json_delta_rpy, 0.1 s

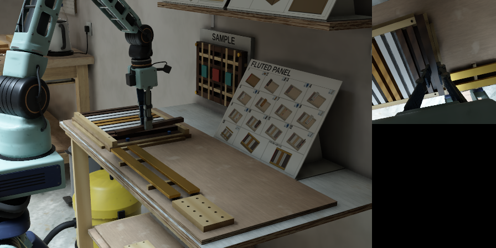R 444 156 947, 6 0 -100, 0 -100 0, 19. Base. Camera -220 -1288 1418, 47 83 -29, 87 -49 0

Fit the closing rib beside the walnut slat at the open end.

{"arm": {"position": {"x": -0.4, "y": 0.8, "z": -1.0}, "grip": 0.06}}
